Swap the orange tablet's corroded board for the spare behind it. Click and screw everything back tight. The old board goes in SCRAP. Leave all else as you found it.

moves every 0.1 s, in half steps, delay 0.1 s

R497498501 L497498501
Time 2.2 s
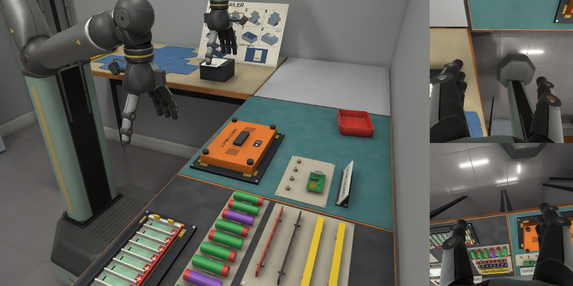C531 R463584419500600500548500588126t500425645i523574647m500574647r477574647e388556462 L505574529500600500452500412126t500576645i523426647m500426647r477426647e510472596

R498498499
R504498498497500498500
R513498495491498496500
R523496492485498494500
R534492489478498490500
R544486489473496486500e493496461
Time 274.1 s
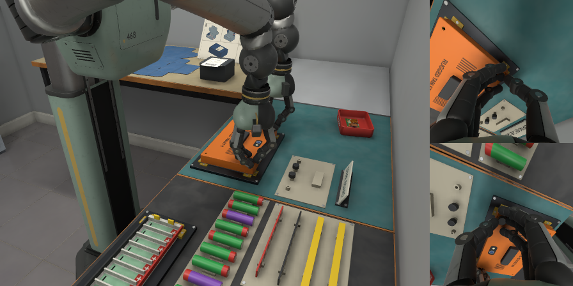C531 R521605413497600500401497510011t500486644i523504645m500515647r477502645e475500366 L542604458498600500599502513010t500513644i523499645m500485647r477497645e545494523

R496498499503618499500 L497498498500618500500
R496498499503616499500e494520488 L496498499500618500500
R497498501502618501500i500499500 L497498501500618500500i500501500m500510497r500501500e495494487
R496496502502618501500e496510495 L497500501500618500500e502506494
R496498502500618500500m500492497r500499500 L497500501500618500500e502506494
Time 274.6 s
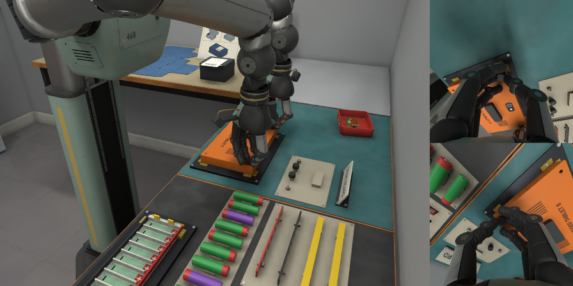C531 R521605413499600503465497594011t500487644i523504644m500515647r477502645e473506362 L542603458499600502554502416010t500513644i523500645m500485647r477497645e542489518

R499498502500618500500e500498500 L497498501500616500500
R499498502503618499500e499496502 L497498501500616500500e499502497
R499496502503618499500 L499498502500618500500
R499496502502618501500e502502501 L499500502500620500500m500511496
R499498502502616501500e504490505 L499500502500616500500r500501500
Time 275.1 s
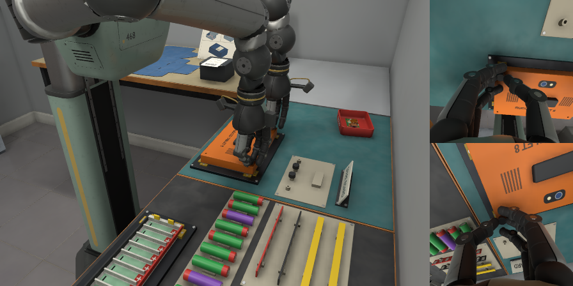C531 R520605413502600502570497571011t500487644i523503644m500515647r477501645e472507361 L541603458502600502448503415010t500513644i523500645m500485647r477498645e542488518

R501498503500618500500 L499498502500616500500
R502498501500596500500t500504499m500495499 L501498503500596500500t500497499m500506498
R500498500501548498500t500501500m500499500 L500500500500548500500t500499500m500501500r500499500e502502501
Rt500499500i500501500m500501500r500501500 Lt500500499i500499500m500499500
R500498500500500500500 Lt500500499m500499500r500498500
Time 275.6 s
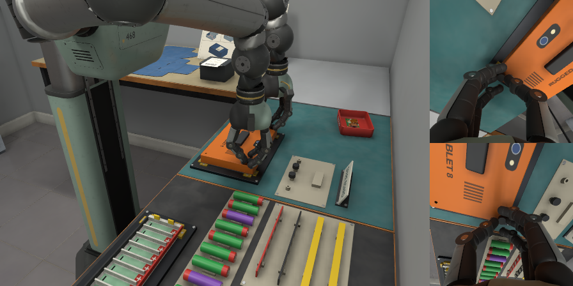C531 R520605413503600500600497492012t500486645i523503644m500516647r477501645e473508362 L541603458503600500401503485011t500514645i523500645m500485647r477499645e540483516

Rt500500499i500502500m500502499r500502500 Lt500501500i500498500m500499500r500498500
Rt500499499i500502500m500502500r500502500 Lt500501500i500498500m500498500r500498500
Rt500496499i500505500m500505500r500505500 Lt500504500i500495500m500495500r500495500
R499498502500498500500t500491500i500513501m500507500r500513501 L499498502500498500500t500509500i500487501m500493499r500487501
R499496502498464499500i500514502m500505500r500515502e502488504 L499498502500464500500t500511500i500483502r500485502e517530514
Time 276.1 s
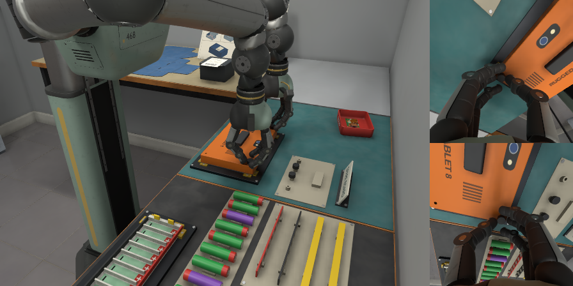C531 R520605413503600500600497492018t500483644i523506644m500518647r477504645e473508362 L542604458503600500401503486016t500516644i523498645m500482647r477495645e540484516

R497494501498416499500t500496501m500502500r500512502 L499496502500416500500t500506501i500486502m500498500
R499494502498390499500i500506501m500499500r500507501 L499496502500390500500t500501500m500501500r500493501
R497498501497384501500t500501500m500498499e499480504 L497496501500384500500t500498500i500496500
R497498501497382501500m500498500r500502500 L497498501500382500500i500498500
R499498502500384500500t500501500e503480509 L499500502501384498500
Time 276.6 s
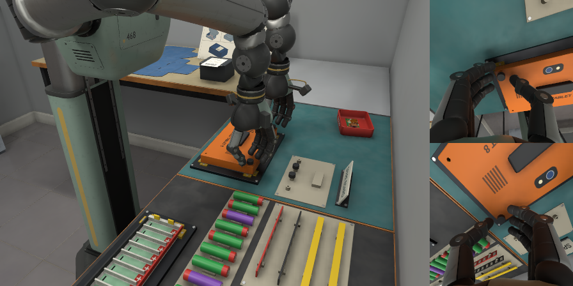C531 R520604413503600501578497562028t500477645i523520646m500522647r477519647e472503362 L542603458501600502438503422028t500524645i523481647m500479647r477480646e544491520

R500498500500382500500 L500500500501382498500
R500500500498382499500 L498500499500384500500
R499500502498382499500e509478518 L499498502500384500500
R499498502498382499500 L499498502501382498500e504512508
R498496503498382499500 L498498503501382498500
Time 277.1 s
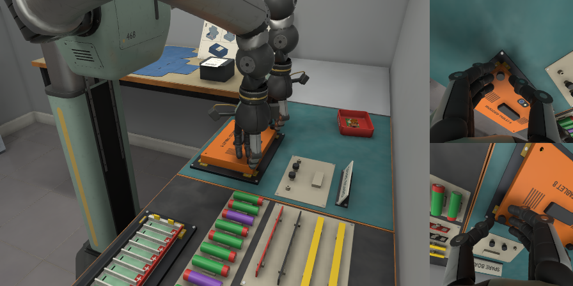C531 R521604413500600503478497598026t500478645i523520646m500521647r477520647e473498365 L542603458499600502543503410026t500523645i523480646m500479647r477480646e547499523

R496498502498384499500 L497498501500384500500e506518512
R499498502498384499500 L499498502498384499500
R499500502498384499500e511474527 L499500502501382498500
R499500502498382499500 L499500502500382500500e504516508
R499498502498382499500e506494512 L499498502500384500500
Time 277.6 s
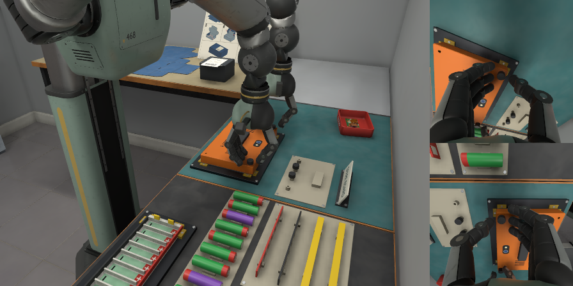C531 R521604413498600501403498523025t500478645i523520646m500521647r477520647e475491371 L542603458498600500600502499026t500523645i523480646m500479647r477480646e548504526

R497498501498382499500 L497498501500382500500e499496504
R497498501498384499500e505504503 L497500501500382500500e499494502
R497498501498384499500 L497498501501384498500
R497500501498382499500m500499500r500499500e503504499 L496498502500382500500m500501500e501514503
R499498502498380499500t500504500i500496500m500496500r500496500e501504498 L497498501500382500500t500496500i500504500m500505500r500504500e502508501
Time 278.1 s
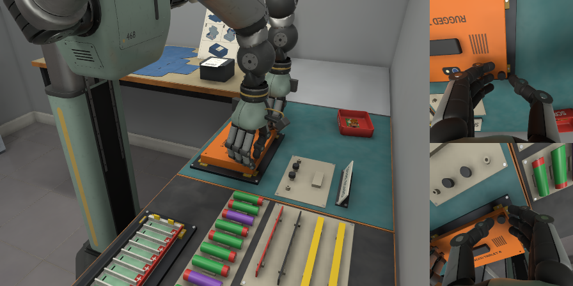C531 R521604413499600498436498423025t500478645i523520646m500521647r477520647e476488373 L542603458499600498545502589026t500523645i523480646m500479647r477480646e549505528

R497498501498382499500t500505500m500495500r500495500 L497498501500382500500i500505500m500505500r500505500e497492493
R497500501498382499500t500505500i500495500m500495500r500495500 L497500501501382498500t500496500m500506500r500505500e498494492
R497502501498386499500t500505500i500495500m500495500r500495500 L497502501501386498500t500496500i500505500m500506500r500505500
R497502501498418499500t500505500i500496500m500495500r500495500 L497504501500418500500t500496500i500505500m500506500r500505500e504514498
R499502502500466500500t500505500i500495500m500499500r500495500 L499502502498464499500t500496500i500505500m500503500r500505500
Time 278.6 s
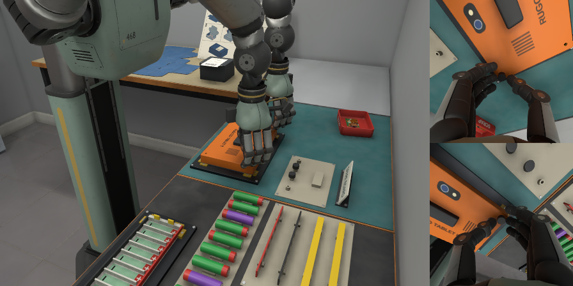C531 R520604413502600498541497409015t500483645i523515646m500515647r477515647e475486375 L542603458502600499440502580015t500518645i523485647m500485647r477485647e549506527

Rt500499500i500495500r500495500 L499500502t500501500i500505500m500500499r500505500
R497500501500500500500t500499500i500495500r500495500 L499500502500500500500t500501500i500505500r500505500
R498500499i500495500r500495500 Li500505500r500505500
Ri500495500r500495500 Li500505500r500505500
Rt500503499i500500499m500497499r500499499 Lt500495498i500501499m500503499r500501499
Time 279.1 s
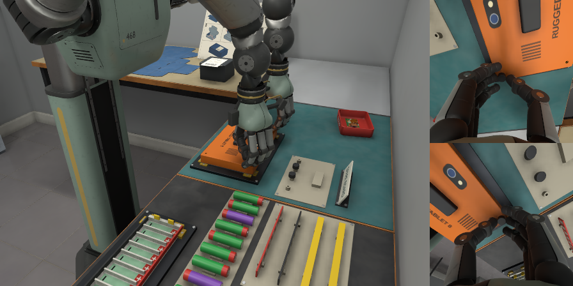C531 R521605413502600498555497416014t500484645i523508647m500515647r477507647e476485375 L542604458502600498428503569014t500518645i523492647m500486647r477492647e549506527

R497500501500502500500t500508497i500498498m500495498r500498498 L497498501500502500500t500490496i500503498m500506498r500503498
R497500501500504500500t500514494i500496497m500492497r500496497 L497498501500504500500t500485494i500504497m500508497r500505497
R500498500500538500500t500514494i500495498m500491497r500495498e503528482 L498498499500538500500t500487495i500504498m500509497
R500498500500582500500 L500496500500582500500m500510497
R499498497500608500500m500490496 L501498498500608500500i500502499e495480497
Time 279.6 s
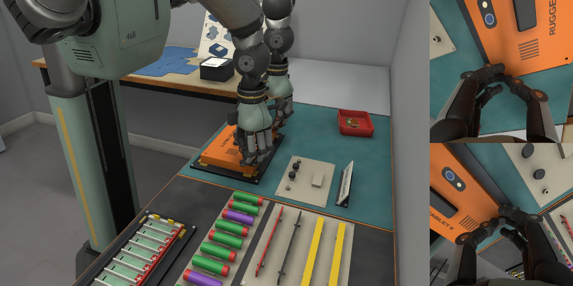C531 R520605413502600498544497410011t500487644i523503644m500515647r477502644e476487374 L541604459502600498437502578010t500513644i523497644m500485647r477498644e549506527

R499498497500616500500m500489496 L501498498500616500500m500511496
R499498497502618501500i500499500 L499496497500618500500
R499498497502618501500 L499498497499618502500m500512496r500501500e495478494
R498498496500616500500r500499500 L499498497499618502500
R497498498500618500500 L498498496498618499500
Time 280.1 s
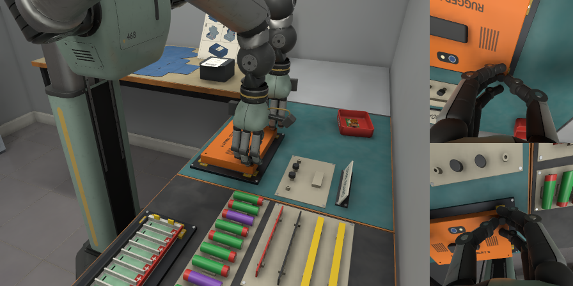C531 R521605414499600498442498419010t500487644i523501644m500515647r477500644e476495369 L542604459499600498538502593010t500513644i523499643m500485647r477499644e548500527

R497498498502618501500e497524486 L498498496498618499500i500501500e491478482
R497498498502618501500t500512495e497512491 L497498498500618500500
R495498497500618500500 L497496498500618500500
R496498499500618500500e495520487 L497498498500618500500
R496498499502616501500m500488496 L497498498500618500500
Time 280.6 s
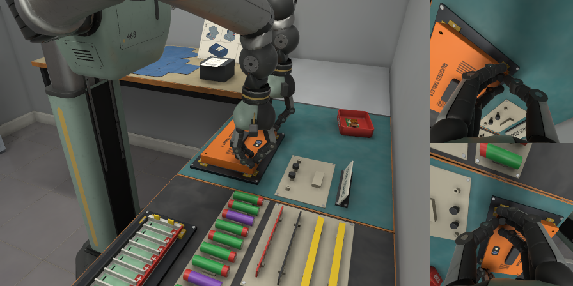C531 R521605413498600500402498517010t500487644i523501644m500515647r477499644e475501366 L542604458498600500600502506010t500513644i523500643m500485647r477500644e545494523

R496498499503616499500 L496496499500618500500e485472475
R496498499501616498500 L496498499500618500500t500490496m500513495e489480480
R494498501502618501500e496508495 L496498499500618500500e496496488
R496498502502620501500 L497498501500618500500m500514494e504512498
R498498503502618501500e500502500 L498498503500618500500
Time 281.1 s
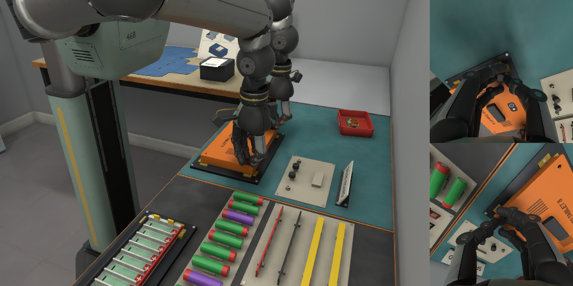C531 R521605413500600503472497596010t500488644i523501644m500516647r477499644e473506362 L542604458499600502549503413009t500512643i523500643m500485647r477500644e542489518

R498498503502618501500e500496500 L498500503500618500500t500491497m500515494r500501500e502506497
R498498503500616500500 L499500502500616500500
R499498504500618500500e503510499 L499500502500618500500
R501498503503618499500e502492504 L499500502500618500500e495492497
R501498503503618499500 L498500503502620501500e501502503
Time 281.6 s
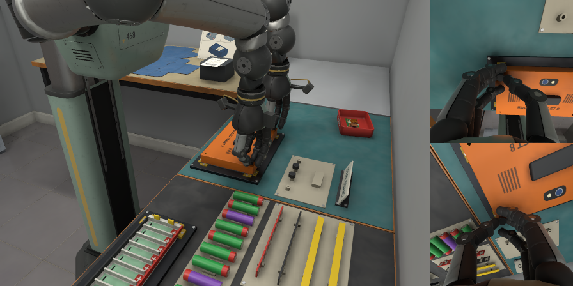C531 R520605413502600501574498567010t500488644i523501644m500516647r477499644e473507361 L542604458502600502443503418009t500512644i523500643m500485647r477501644e542487517

R502496501500616500500t500510496i500499500m500488496 L499500504502616501500t500494497m500513495
R502496501500582500500t500505498m500494498 L501502503500582500500t500497499m500506498
R503498499500534500500t500500499i500501500m500501500 L498504503500534500500t500501500m500498501
Rt500500499r500501500 Li500499500m500496501r500499500
Rt500500499i500502500m500501500 L499504504t500503501m500496501r500498500
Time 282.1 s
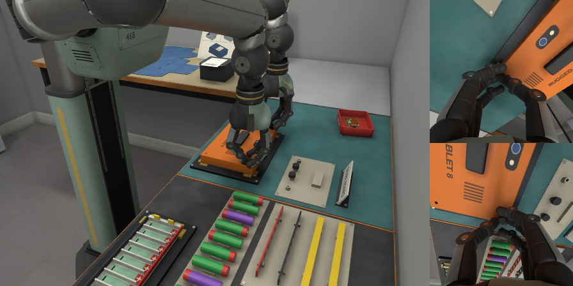C531 R520605413503600500600497492012t500486644i523500644m500516647r477499644e473508362 L541603458503600500401503486005t500510643i523500643m500488646r477501644e541485518

Rt500500499i500502500m500501500r500502500 Li500498500
Rt500499500i500503500m500502500r500503500 Lt500504501i500497500m500497500r500497500
R499498502t500495500i500508501m500505500r500508501 Lt500509501i500492501m500494500r500492501
R499498502500496500500t500491500i500515502m500507499r500516502e502492504 L499502504500494500500t500515502i500484502m500493500r500484502
R499496502500478500500t500491500i500514502m500504499r500516502 L498498503500476500500t500516502i500485503m500495500r500484503
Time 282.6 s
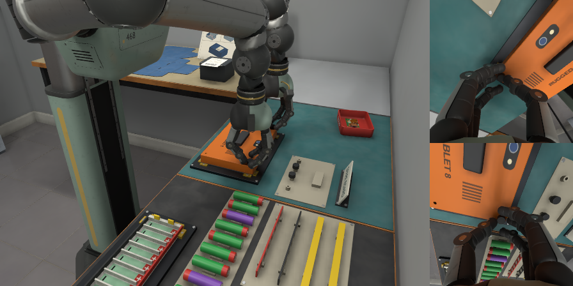C531 R520605413503600500600497492018t500483644i523505644m500519647r477503644e473508362 L542603458503600500401503486013t500513643i523496643m500482647r477497644e541486518

R499492502498458499500t500496501i500510502m500501500r500512502 L499494502500458500500t500509501i500489502m500499500r500488502
R497494501498450499500i500506501m500499500 L498494499500450500500t500501501m500501500
R497496501500448500500t500502501m500498500r500503501 L497498501500448500500t500497500i500497500
R497498501500448500500t500502500 L497498501500448500500i500498501
R499500502500448500500r500501500e501490503 L499498502500448500500m500501500r500499500
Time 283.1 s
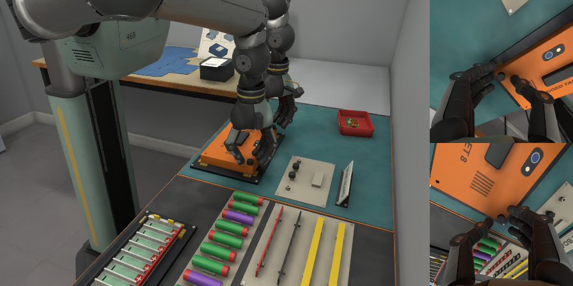C531 R521604413503600501596497528027t500476645i523520646m500522647r477519647e473506362 L541603458502600501413503451029t500525645i523481646m500479647r477481646e542488519

R499500502500448500500 L499498502500448500500
R499498502498450499500 L499500502501448498500t500499500
R497498501498450499500 L499500502501448498500e502508497
R497498501500448500500t500502500i500499500m500498500r500498500 L498498499500450500500t500499500i500503500m500502500r500502500
R499498502500448500500t500505500i500496500m500495500r500495500 L498498499500450500500t500495500i500506500m500506500r500505500
